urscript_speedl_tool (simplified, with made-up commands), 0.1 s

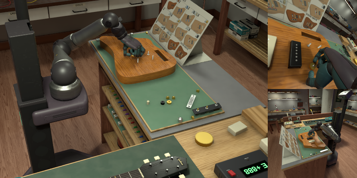R 20 917 1568, 1 100 0, 99 -1 -13, 17, tips 16 25 106, 17 69 107, 6 43 70, -10 41 62, -22 39 56. Base. Camera 1831, 1 58 81, 100 -2 0

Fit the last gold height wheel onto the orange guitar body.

speedl(in_tool([0.002, 0.002, -0.043, 0.00, 0.00, 0.00]), a=5)
rq_move(210)
set_thumb([0.000, 0.000, 0.000])
set_index([0.000, 0.000, 0.000])
set_middle([0.000, 0.000, 0.000])
set_ring([0.000, 0.004, -0.012])
set_little([0.000, 0.000, 0.000])
set_base([0.000, 0.000, 0.00])
